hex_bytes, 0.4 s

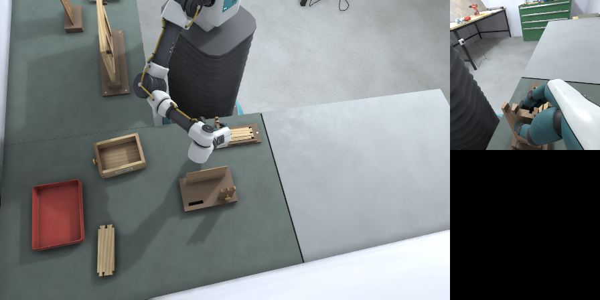R 100 1151 599, -14 72 68, 98 0 20, 8, tips 16 35 124, 24 58 125, 6 58 125, -10 41 60, -21 41 55. Base. Camera 2078, 10 91 39, 99 -11 0

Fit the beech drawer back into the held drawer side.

7C77FB845800800800FFF800800800800800800800800800800800800800800800800800800
